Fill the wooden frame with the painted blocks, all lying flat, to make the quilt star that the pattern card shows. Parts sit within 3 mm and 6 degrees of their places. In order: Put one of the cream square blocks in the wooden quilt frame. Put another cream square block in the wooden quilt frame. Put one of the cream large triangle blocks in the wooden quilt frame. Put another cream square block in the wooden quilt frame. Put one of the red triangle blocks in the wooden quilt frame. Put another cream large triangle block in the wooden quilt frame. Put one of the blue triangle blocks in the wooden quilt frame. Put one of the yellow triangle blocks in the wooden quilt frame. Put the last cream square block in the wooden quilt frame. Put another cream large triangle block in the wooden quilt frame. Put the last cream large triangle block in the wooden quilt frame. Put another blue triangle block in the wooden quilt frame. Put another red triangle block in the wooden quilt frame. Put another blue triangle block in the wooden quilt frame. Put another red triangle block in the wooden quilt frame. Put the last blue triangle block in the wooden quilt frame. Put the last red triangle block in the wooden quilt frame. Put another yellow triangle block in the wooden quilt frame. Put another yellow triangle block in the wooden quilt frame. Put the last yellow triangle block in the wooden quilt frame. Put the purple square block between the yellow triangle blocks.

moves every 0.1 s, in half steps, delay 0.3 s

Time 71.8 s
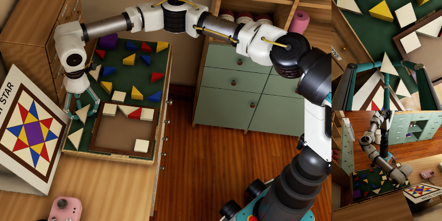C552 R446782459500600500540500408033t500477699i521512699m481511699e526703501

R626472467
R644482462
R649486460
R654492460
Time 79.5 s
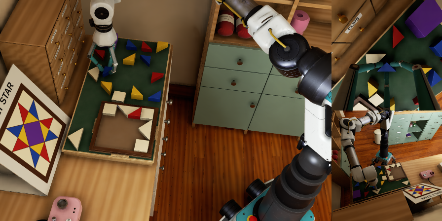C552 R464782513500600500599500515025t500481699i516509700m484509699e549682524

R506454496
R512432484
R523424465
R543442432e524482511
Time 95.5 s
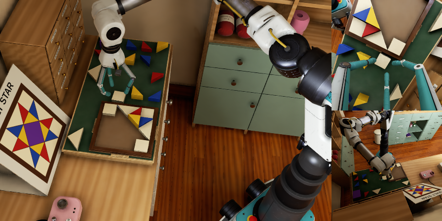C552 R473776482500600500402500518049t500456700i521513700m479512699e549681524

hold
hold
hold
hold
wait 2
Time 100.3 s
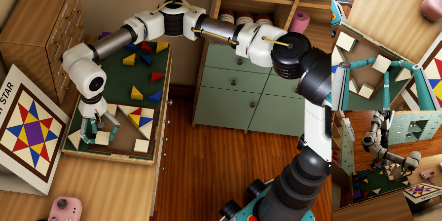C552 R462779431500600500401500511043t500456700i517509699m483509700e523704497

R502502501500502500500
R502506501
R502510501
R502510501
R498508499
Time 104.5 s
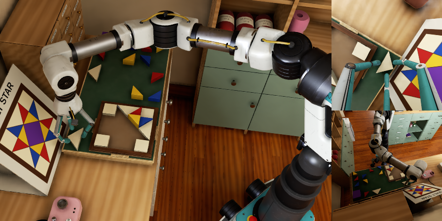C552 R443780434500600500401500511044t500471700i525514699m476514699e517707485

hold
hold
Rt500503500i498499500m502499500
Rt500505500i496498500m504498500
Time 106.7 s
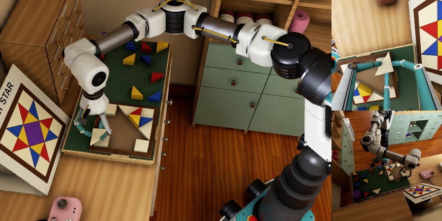C552 R466774432499600500439499579033t500477699i520512699m480512699e525702500

hold
hold
hold
R504498500
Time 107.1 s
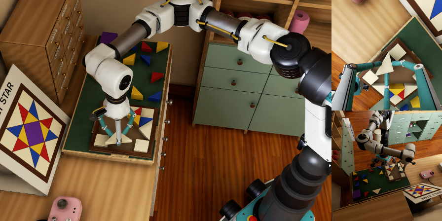C552 R481776430500600500488500599033t500477699i520512699m480512699e529700506

hold
hold
R503502499
R503506499
R503514499
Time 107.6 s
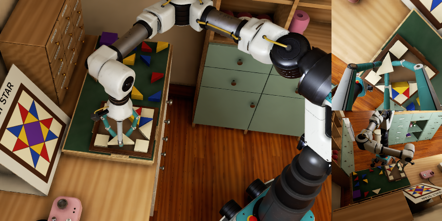C552 R482777430500600500493500600033t500477699i520512699m480512699e529700506

R503516499
R503516499
R503512499500502500500
R502506496500506500500
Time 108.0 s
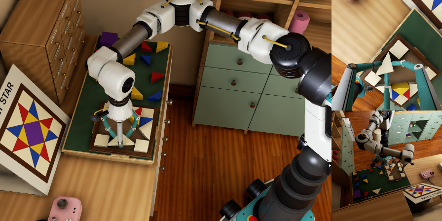C552 R482779430500600500493500600033t500477699i520512699m480512699e529701506

R503502495500512500500i491493497
R504500491501518503500
R505498489501522503500
R507498490500522500500
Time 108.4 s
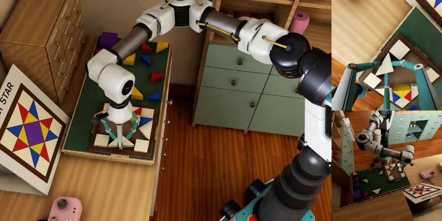C552 R482781430501600500495500600033t500477699i520512699m480512699e529701506

R505496489500520500500
R505496494500514500500
hold
R504496497
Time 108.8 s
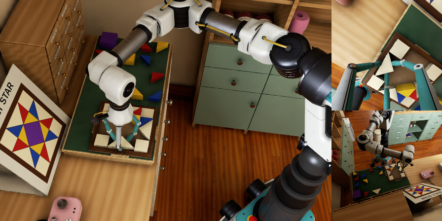C552 R483781428500600500507500600033t500477699i520511699m480512699e528702505

hold
hold
hold
Rt500504499i495497499m505496499
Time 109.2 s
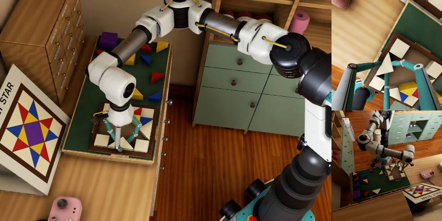C552 R483781428500600500511500599033t500477699i520511699m480512699e528702505

Rt500499500i500499500m501500500
Ri501500500m499500500
Rt500498500i502501500m499501500
Rt500498500i502501500m498501500
Rt500497500i502501500m498501500
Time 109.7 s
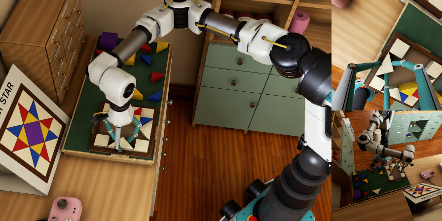C552 R483781428500600500511500599035t500476699i521512700m480512700e528702505

Rt500497500i502501500m497501500
Ri502501500
hold
hold
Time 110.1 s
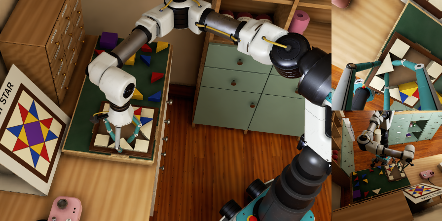C552 R483781428500600500511500599039t500474699i523513700m478513700e528702504

R502492501
R502480501
R498468508500508500500
R494458522500522500500
R485460550500546500500
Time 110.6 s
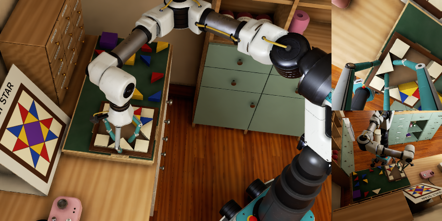C552 R483780428500600500511500599044t500472699i525514700m476514700e528702505

R471472584500576500500
R461484610500600500500
R454492624500614500500
R452494630500620500500
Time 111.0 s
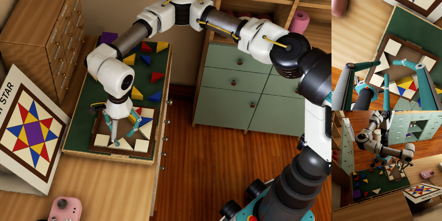C552 R480775434500600500531500595044t500472699i525514700m476514700e531698508

R453496633500622500500
R450496634502624501500
R452496634502624501500
R450496634502622501500
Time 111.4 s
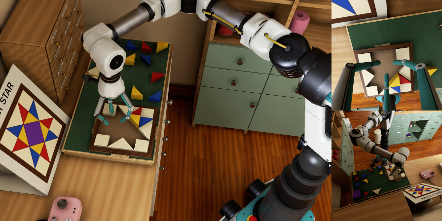C552 R474775451500600500576500565044t500472699i525514700m476514700e536693514

R452496634502622501500
R452496634500622500500e509494509
R452496634502622501500e505504504
R453498633502622501500
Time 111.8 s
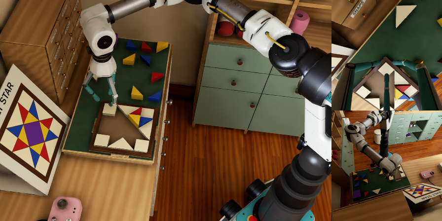C552 R466775472501600500600499504044t500472699i525514700m476514700e541688518

R453498633502622501500
R456502621502612501500
R466508601502594501500
R477512571501566503500
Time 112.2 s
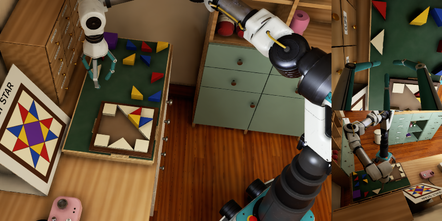C552 R458775493501600500581499442044t500472699i525514700m476514700e543687520

R487508541501538503500
hold
hold
hold
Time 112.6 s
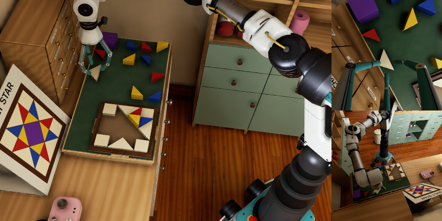C552 R452776509500600499543499410044t500472699i525514700m476514700e541689518

hold
R503514499
R503530499
R504540497
R504534497
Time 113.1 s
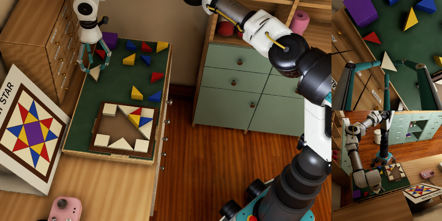C552 R451777510500600500540500408044t500472699i525514700m476514700e541689518

R503522499
hold
hold
hold
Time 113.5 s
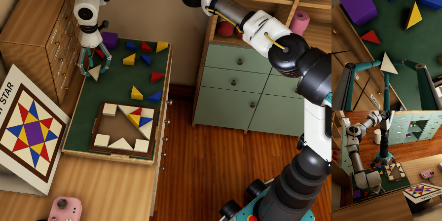C552 R451783510500600500540500409044t500472699i525514700m476514700e540691518

hold
Rt500503500i497499500m503499500
Rt500505500i495497500m505497500
hold
Rt500503499i496498499m504498499
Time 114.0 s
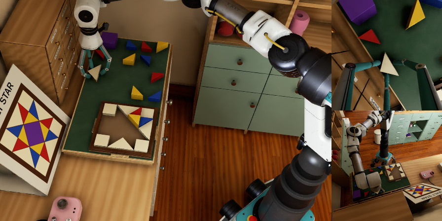C552 R451784510500600500540500409043t500472699i524514700m476514700e540691518

R504492497t500506498i491495497m508495497
R503476499t500508497i489494496m510494496
R504456497500498500500t500507498
R507444490500486500500
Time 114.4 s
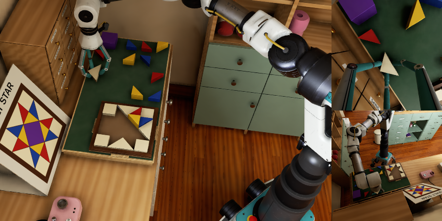C552 R451784510500600500540500409035t500476699i521512700m479512700e540691518

R511446476500468500500t500506499
R516460452500436500500m509496498
R521474432500406500500
R525486419500384500500
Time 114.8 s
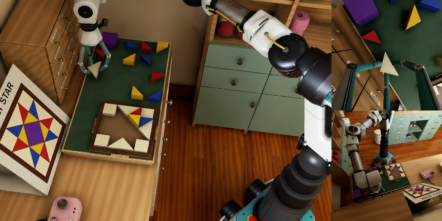C552 R451777509500600500546500411033t500477698i520512699m480511699e541689518

R526490413500374500500
R527494411500370500500
R527494409500370500500
R527494409500370500500
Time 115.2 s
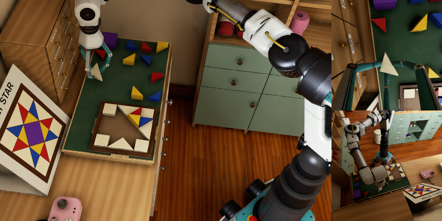C552 R454774498500600500586500449033t500477699i520512699m480511699e542688519

R527494409500370500500
R527494409498370499500
R527496409498368499500
R527496409498368499500
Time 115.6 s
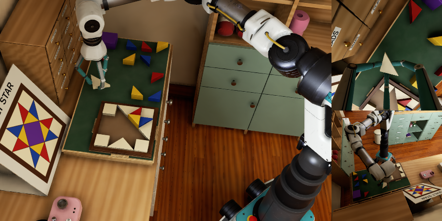C552 R458774485500600500600500508033t500477699i520512699m480511699e541688519

R527496409497368501500i491494497m510496497
R527496411499370502500
R527496411499370502500
R527496411500370500500
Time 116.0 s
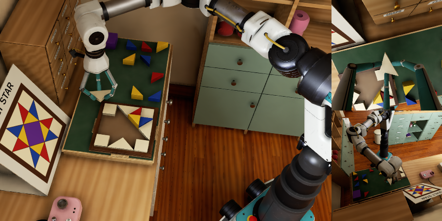C552 R462774469500600500564500577033t500477699i520512699m480511699e538691516

R526500413500372500500
R522510424500390500500e474520475
R519522441500414500500e480518477
R513518462500444500500
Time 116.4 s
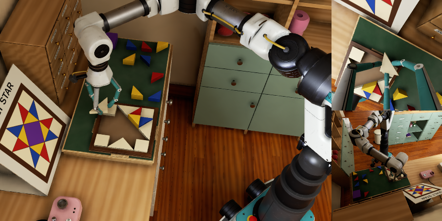C552 R465774457500600500508500600033t500477699i521511699m481511699e536694514

R509512480
hold
hold
R503498499
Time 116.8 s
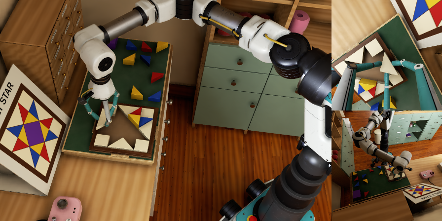C552 R468777448500600500462500592033t500477699i521511699m481511699e532697510

hold
hold
R503502499
R503508499500502500500
R502514501
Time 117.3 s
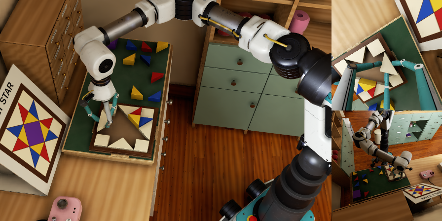C552 R468777448500600500460500592033t500477699i521511699m481511699e532697510

R502518501
R503516499
R501512498
hold
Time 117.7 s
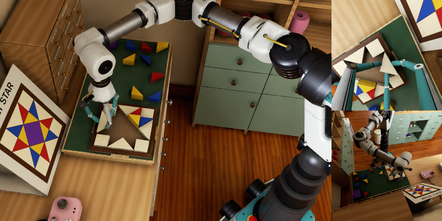C552 R468779448501600500461500592033t500477699i521511699m481511699e532697509

R501502498
hold
hold
hold
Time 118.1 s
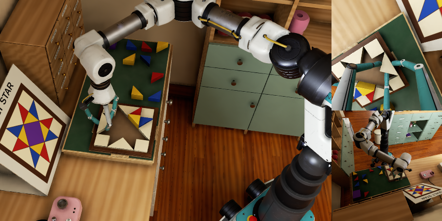C552 R467781448500600500461500592033t500477699i521511699m481511699e532698509

Rt500503499i495498499m505498499
Rt500501500i500500501m500500501
Rt500499500i501500500m499500500
Rt500498500i502501500m499501500
Rt500497500m499501499
Ri502501500m498501500
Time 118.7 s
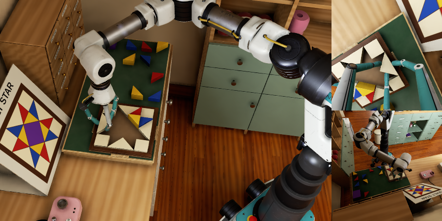C552 R467781448500600500461500592035t500477699i521512700m479512700e531698509

Ri503501500
Ri503502500m499501500
R503490499
R503480499
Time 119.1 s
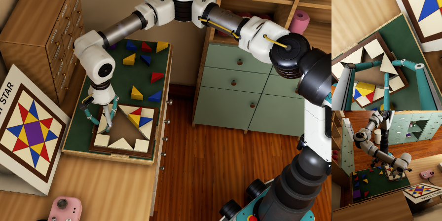C552 R467781448500600500461500592039t500474699i523512699m478513699e531698509

R506466510499504502500m499500500
R514456527499512502500t500499500m498501500
R527454559500526500500t500498500
R543460596500544500500
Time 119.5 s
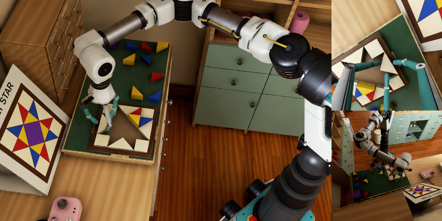C552 R467779448500600500461500592042t500474699i525514699m477514699e532698509

R556470626500558500500
R563480643500566500500
R566488651500568500500
R568494651500568500500
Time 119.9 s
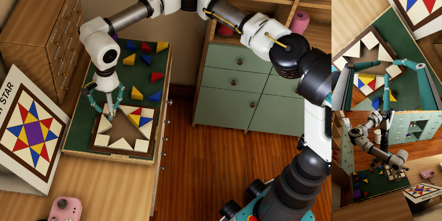C552 R471774457500600500475500597044t500472699i525514699m475514699e537693515

R568496651500570500500e603426549
R570496652500570500500
R567496653500570500500
R569496654498570499500
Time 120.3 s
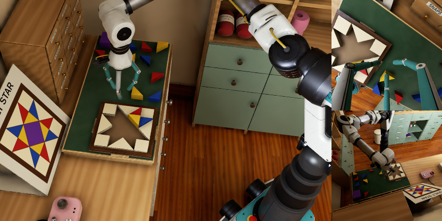C552 R482773484500600500516500599044t500472699i525514699m475514699e557674528

R567496653500570500500
R567496653500570500500e580470518
R562504640500564500500
R554518616500552500500
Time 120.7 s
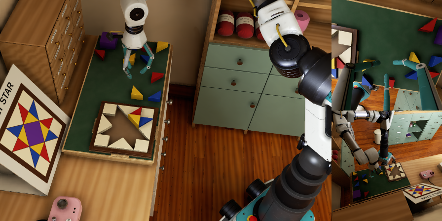C552 R492773508500600500552500585044t500472699i525514699m475514699e572665533

R539524581500536500500
R522518546
R510508520501510498500
hold
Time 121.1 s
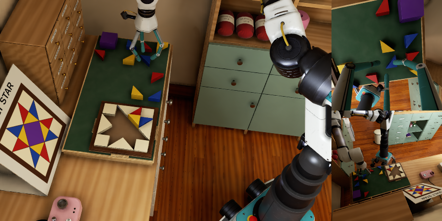C552 R500774526500600499574501568044t500472699i525514699m475514699e581662534

hold
hold
hold
hold
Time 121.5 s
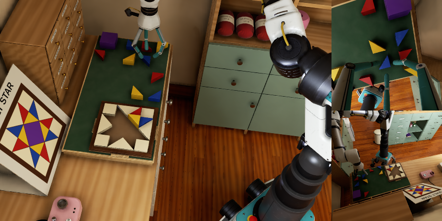C552 R502776530500600500578500563044t500472699i525514699m475514699e583662535

hold
R500498496
hold
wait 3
R501508498t500504500i496498500m504498500
